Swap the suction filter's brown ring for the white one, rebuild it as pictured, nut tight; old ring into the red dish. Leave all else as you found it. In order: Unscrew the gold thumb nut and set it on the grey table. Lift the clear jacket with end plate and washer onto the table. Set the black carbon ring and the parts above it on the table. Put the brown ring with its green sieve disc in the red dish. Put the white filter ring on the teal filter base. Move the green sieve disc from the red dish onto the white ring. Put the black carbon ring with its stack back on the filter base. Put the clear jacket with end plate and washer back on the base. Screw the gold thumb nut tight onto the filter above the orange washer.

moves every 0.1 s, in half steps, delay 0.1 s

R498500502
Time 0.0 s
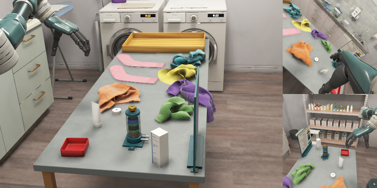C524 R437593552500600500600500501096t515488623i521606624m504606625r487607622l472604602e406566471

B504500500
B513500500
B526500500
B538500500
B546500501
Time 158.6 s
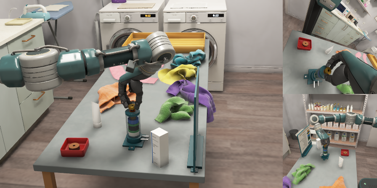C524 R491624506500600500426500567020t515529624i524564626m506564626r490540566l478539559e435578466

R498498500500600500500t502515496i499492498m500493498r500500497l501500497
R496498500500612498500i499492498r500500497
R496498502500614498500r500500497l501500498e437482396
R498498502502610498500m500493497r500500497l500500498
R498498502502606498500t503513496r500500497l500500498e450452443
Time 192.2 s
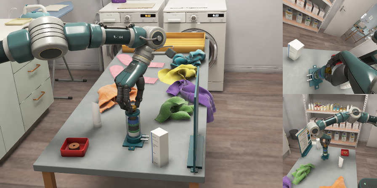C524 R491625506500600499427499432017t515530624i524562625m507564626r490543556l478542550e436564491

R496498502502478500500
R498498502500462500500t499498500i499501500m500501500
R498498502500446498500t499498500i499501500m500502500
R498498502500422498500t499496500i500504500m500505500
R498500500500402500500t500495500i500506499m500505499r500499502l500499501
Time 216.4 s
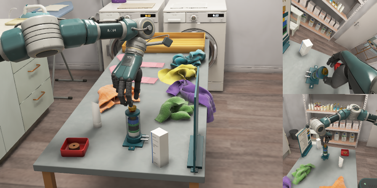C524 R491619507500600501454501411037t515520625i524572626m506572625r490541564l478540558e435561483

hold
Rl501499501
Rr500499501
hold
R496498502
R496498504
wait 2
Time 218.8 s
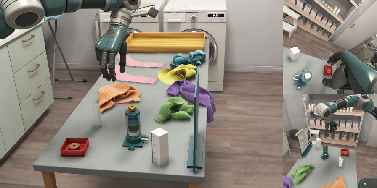C524 R481597505500600501454501411050t515514625i524579626m507579625r490540566l479539560e425539481

hold
hold
hold
hold
hold
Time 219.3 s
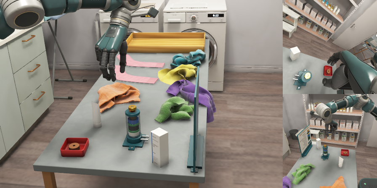C524 R481597505500600501454501411050t515514625i524579626m507579625r490540566l479539560e425539481

done
